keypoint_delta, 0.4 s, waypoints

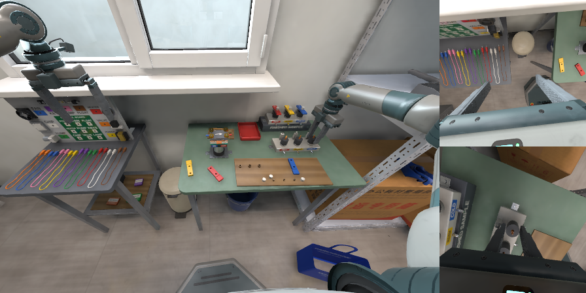R 495 520 580, 0 100 0, 25 0 -97, 40. L -460 294 437, 0 100 0, 99 0 12, 128. Base. Camera 587, 0 71 71, 100 0 0

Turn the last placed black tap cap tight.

R500499500457501457544501544 L500500500500500500500500500 B500500500
